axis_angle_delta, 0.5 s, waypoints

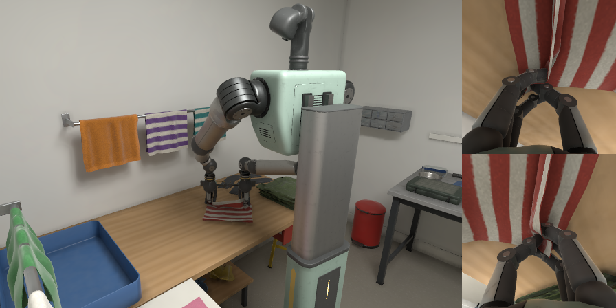R 488 -84 815, 0 0 -100, 94 -35 0, 0, tips 0 -2 143, 23 -3 144, 0 10 149, -23 -10 141. L 609 73 811, 12 -5 -99, -76 64 -13, 0, tips 0 -5 141, 23 6 143, 0 -15 152, -23 11 141. Base. Camera -688 713 1550, 82 -49 -30, -51 -86 1

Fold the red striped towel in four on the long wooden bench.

right position: 1.9 -1.6 -0.1; rotation: 0.15 -0.98 0.09 3.4; thumb: 0.0 -1.1 0.2; index: 0.0 1.3 0.2; middle: 0.0 -0.4 -0.4; ring: 0.0 2.1 0.6
left position: 2.4 -1.3 0.2; rotation: -0.21 -0.98 0.02 3.9; gripper: 0.1; thumb: 0.0 1.6 0.5; index: 0.0 -1.2 0.4; middle: 0.0 1.6 -0.8; ring: 0.0 -1.4 0.6
base: 0.0 0.0 0.0
